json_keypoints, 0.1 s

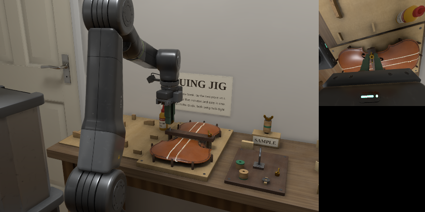R 516 44 102, 0 0 -100, 100 -6 0, 13. Base. Camera -416 -460 507, 82 48 -31, 50 -86 -1
{"arm": {"points": [515.6, 44.0, 222.2, 499.3, 44.7, 102.2, 532.2, 42.7, 102.2]}, "base": [0.0, 0.0, 0.000]}

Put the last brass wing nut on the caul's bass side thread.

{"arm": {"points": [515.1, 41.4, 212.6, 501.9, 41.8, 92.6, 528.7, 40.2, 92.7]}}
